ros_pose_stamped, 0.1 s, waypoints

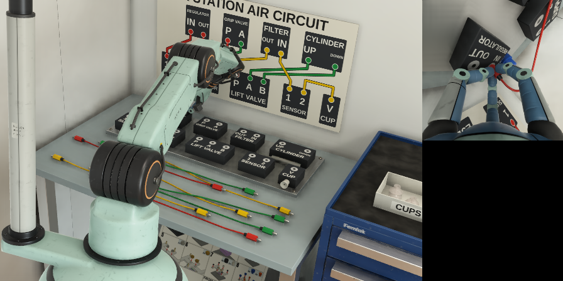R 675 152 59, 6 68 -73, 6 72 69, 5, tips 0 -5 142, 12 7 146, -11 6 145. Base. Camera -994 -445 934, 84 24 -49, 30 -95 6
pose: {position: {x: 0.6748, y: 0.1517, z: 0.0595}, orientation: {x: 0.040, y: 0.928, z: 0.369, w: 0.018}}
gripper: {position: 0.0046}
thumb: {thumb_x: 0.0000, thumb_y: -0.0052, thumb_z: 0.1417}
index: {index_x: 0.0117, index_y: 0.0070, index_z: 0.1458}
middle: {middle_x: -0.0108, middle_y: 0.0056, middle_z: 0.1446}
base: {forward: 0.0000, left: 0.0000, turn_left: 0.000}

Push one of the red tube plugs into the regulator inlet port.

pose: {position: {x: 0.6746, y: 0.1531, z: 0.0595}, orientation: {x: 0.040, y: 0.929, z: 0.367, w: 0.016}}
thumb: {thumb_x: 0.0000, thumb_y: -0.0072, thumb_z: 0.1417}
index: {index_x: 0.0133, index_y: 0.0080, index_z: 0.1459}
middle: {middle_x: -0.0128, middle_y: 0.0061, middle_z: 0.1446}
base: {forward: 0.0005, left: 0.0002, turn_left: 0.000}
